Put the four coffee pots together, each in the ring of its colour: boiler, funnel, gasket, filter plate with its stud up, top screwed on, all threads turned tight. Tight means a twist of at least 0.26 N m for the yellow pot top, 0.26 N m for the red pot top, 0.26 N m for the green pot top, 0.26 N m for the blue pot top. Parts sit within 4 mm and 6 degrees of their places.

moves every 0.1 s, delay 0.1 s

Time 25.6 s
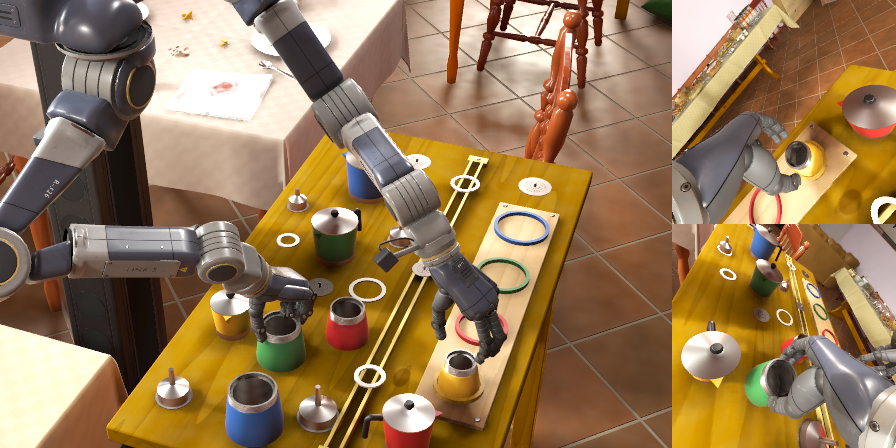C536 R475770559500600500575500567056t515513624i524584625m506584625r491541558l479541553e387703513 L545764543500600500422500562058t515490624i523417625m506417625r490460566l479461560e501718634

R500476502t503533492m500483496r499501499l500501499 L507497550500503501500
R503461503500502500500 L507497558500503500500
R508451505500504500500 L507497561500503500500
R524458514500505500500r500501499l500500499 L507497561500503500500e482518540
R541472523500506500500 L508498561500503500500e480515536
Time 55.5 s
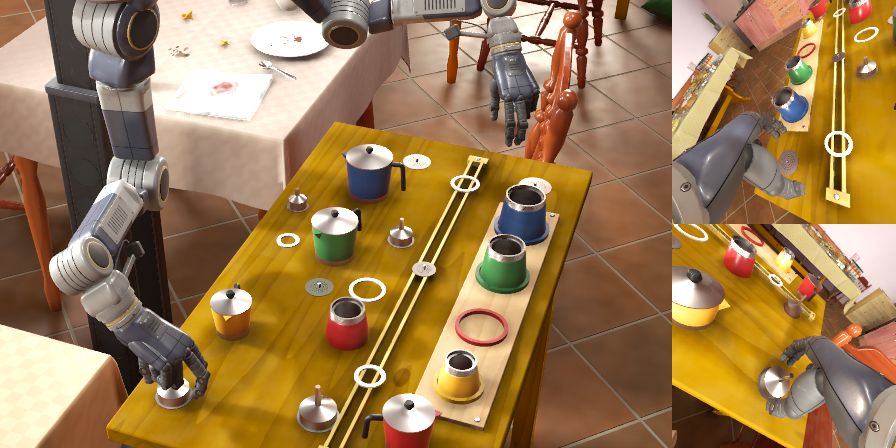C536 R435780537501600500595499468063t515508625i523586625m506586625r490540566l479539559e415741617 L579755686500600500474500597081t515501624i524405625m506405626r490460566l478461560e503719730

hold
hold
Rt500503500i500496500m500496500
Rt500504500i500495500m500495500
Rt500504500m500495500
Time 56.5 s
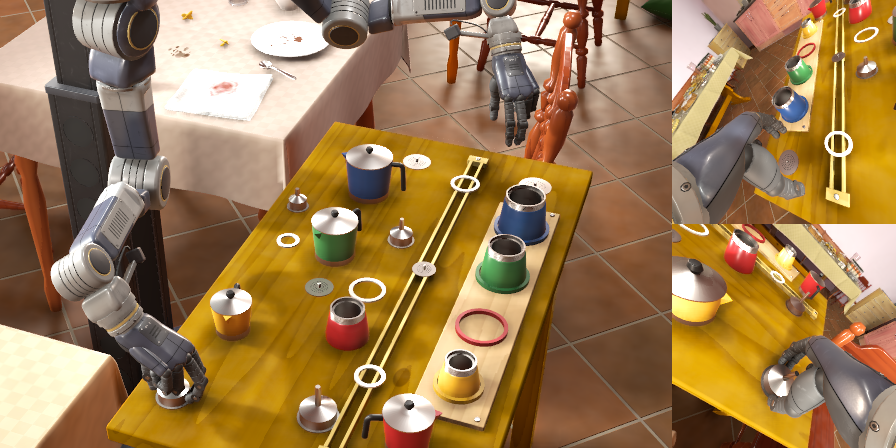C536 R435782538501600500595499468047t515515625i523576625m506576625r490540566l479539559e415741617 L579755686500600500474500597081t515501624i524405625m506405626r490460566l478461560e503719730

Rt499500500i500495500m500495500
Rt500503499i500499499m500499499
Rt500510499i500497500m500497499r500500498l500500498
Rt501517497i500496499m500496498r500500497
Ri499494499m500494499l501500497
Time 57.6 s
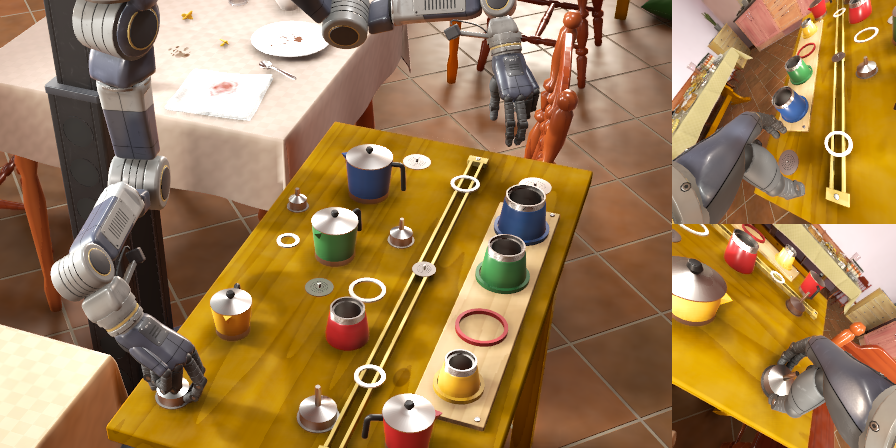C536 R435782538501600500595499468042t515517624i524573625m506574625r490540561l479540555e415741617 L579755686500600500474500597081t515501624i524405625m506405626r490460566l478461560e503719730

R504481504501500500500 L482490489489499503500i500506500m500505500
R513476514508502501500 L472486481482498505500t500499500i500501500m501500500
R524473524515504502500r500501498l500501498 L463481475476498506500t500492500i500505500m500504499r500500499l501500499
R531472529521505502500 L458479471474499507500t500498500i500501500m500502500r500499500l501500500
R534473532525506503500 L456478469474499507500t500492500i500505500m500505499r500500499l500500499
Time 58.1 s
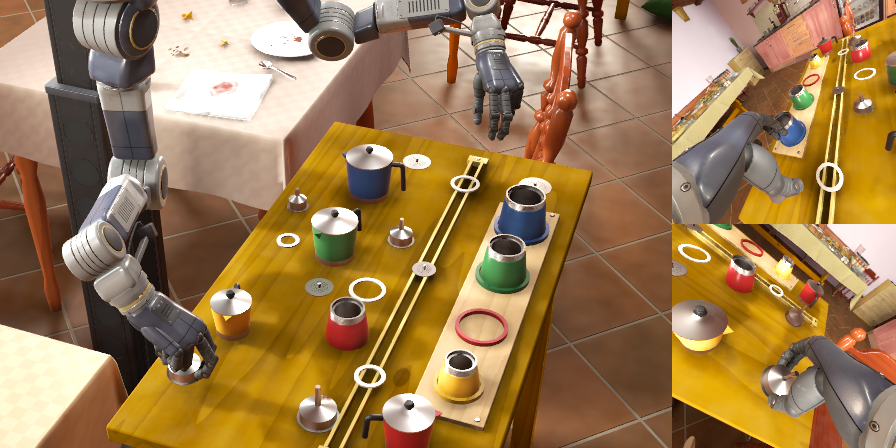C536 R442772544499599511594504466042t516517625i524574625m506574625r490540558l479541552e414741617 L567749677494596475472523593070t515496625i524412625m507410625r490460566l478461559e494727728

R535474534526506503500t500516497r499502499 L455478467474498507500t500502500i500499500m500500501r500500501l500500501
R536475534526507502500 L454478467473498507500m500499500
R536476534526507502500 L454479467473499507500
R535476535526507503500 L454479467474499507500
R535476535526507503500 L454480467474498507500i500499500
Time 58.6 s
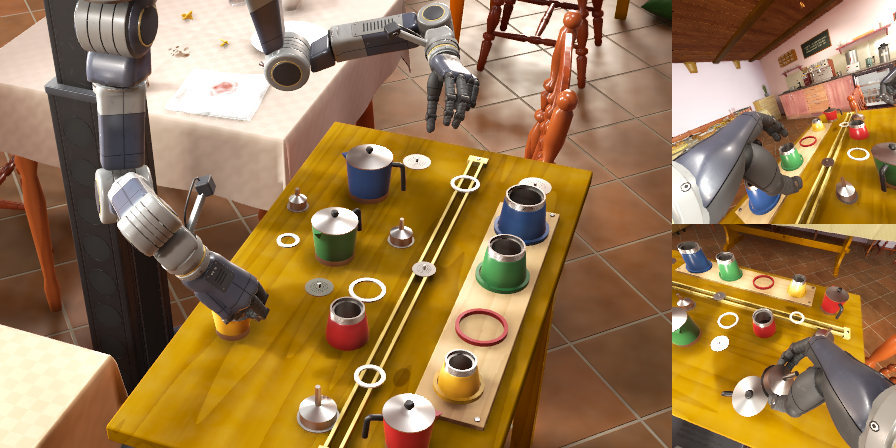C536 R461758563498584555589526463042t515517624i524573625m506574625r490542556l478541551e410740607 L543737658484571432464560571066t515494625i524413625m506412625r490460566l479461560e472738719

R535476535527507503500 L454480467473498507500
R535476535527507502500 L455481465473499507500
R535477535526507502500 L456482463475499507500
R535477536526507503500 L462487462482499505500
R535477537526508503500 L469492463490499502500
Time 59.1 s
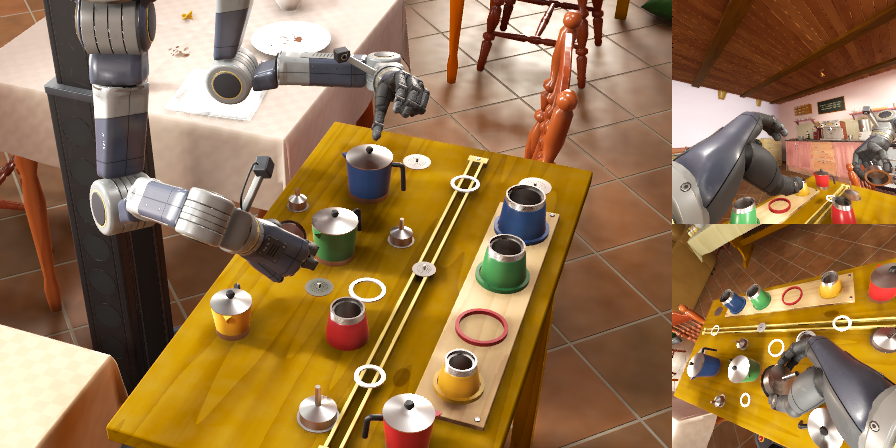C536 R481744584503548588583548471042t515517624i524573625m506574625r490542556l478541551e412740599 L518724638480529406453581535067t515494625i524412625m506412625r490460566l479461560e445740711

R535477537526508503500 L481497470496500501500
R534477537526507503500 L491501480
R532480534526507503500 L497502490
R527483530525508502500
R519487522520507502500
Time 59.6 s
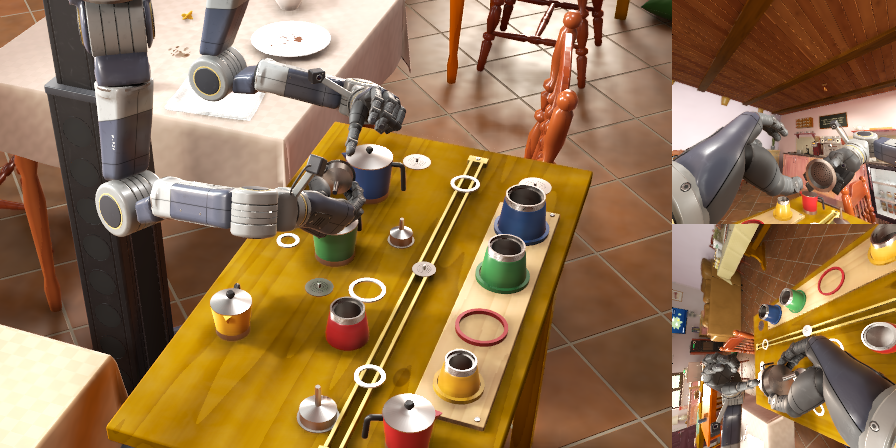C536 R500730604512502599577563489042t515517624i524573625m506574625r490542556l478541551e415740601 L509722624480520404450582528067t515494625i524412625m506412625r490460566l479461560e440740712

R512492514515505502500
R505496507t502515498
R501499502502501500500
hold
hold
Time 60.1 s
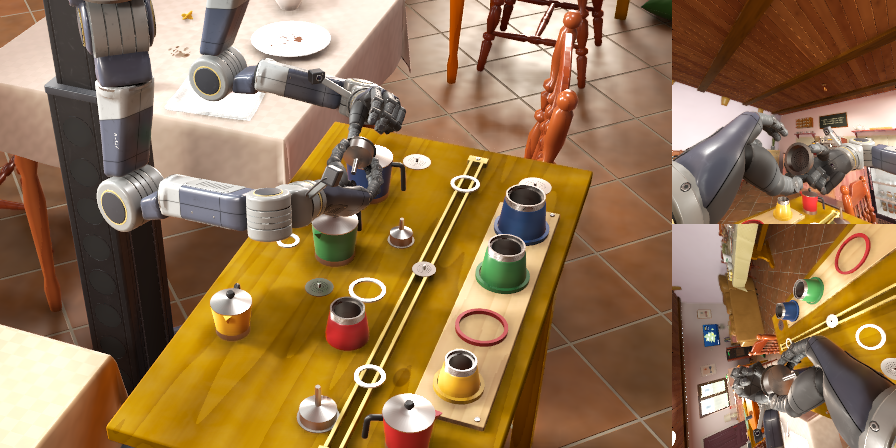C536 R507725610520480596575567498042t516517625i524573625m506574625r490542556l478541551e415740605 L509723624480520404450582528067t515494625i524412625m506412625r490460566l479461560e440740712

hold
hold
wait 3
L498500493
L496500486
L495501484
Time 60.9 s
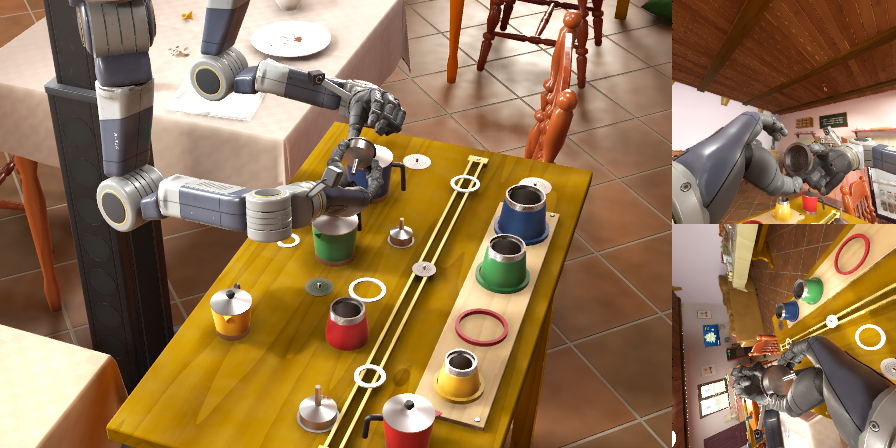C536 R507725610520480596575567498042t516516625i524573625m506573625r490542556l478541551e415740605 L509723622480520404450582528067t515494625i524412625m506412625r490460566l479461560e441740713

L496502485500499499500
L496502486
L496502489
L497502494
L499500499
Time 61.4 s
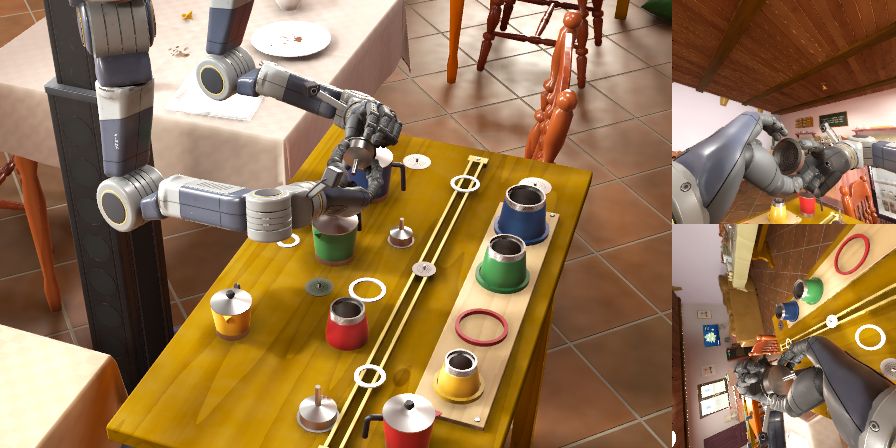C536 R507725610520480596575567498042t516516625i524573625m506573625r490542556l478541551e415740605 L507724614481520404451583528067t515494625i524412625m506412625r490460566l479461560e444740714

hold
Lt500497500i500505500m500504500
Lt500496500i500506500m500505500
Rt500516497m500493498 Lt500496500m500505500
Lt500496500i500505500m500505500
Lt500496500i500505500m500505500
